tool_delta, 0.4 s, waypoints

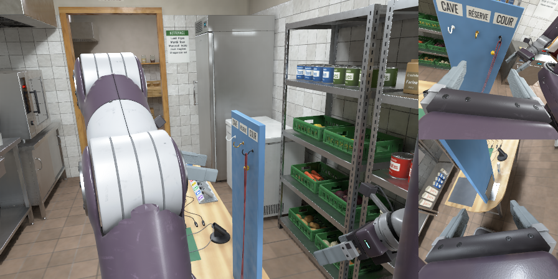R 264 421 555, -51 67 54, 78 9 62, 94. L -15 261 662, 94 27 23, 24 0 -97, 94. Base. Camera 724, -1 28 96, 100 3 0

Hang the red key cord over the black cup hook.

R500500500 L498499471499491500500 B500500500
